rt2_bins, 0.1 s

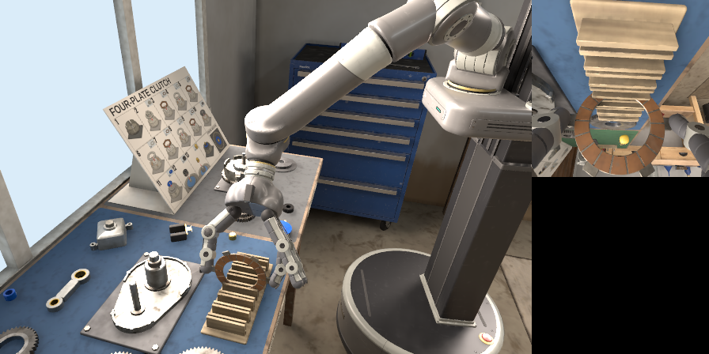R 625 570 65, 9 66 -74, -99 15 1, 110, tips 0 -68 176, 30 112 167, 0 66 179, -30 109 169. Camera 548 1079 570, 6 -86 -51, -99 -10 4

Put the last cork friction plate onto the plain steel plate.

0 128 128 129 128 128 128 95 128 128 128 128 126 129 128 128 128 128 125 130
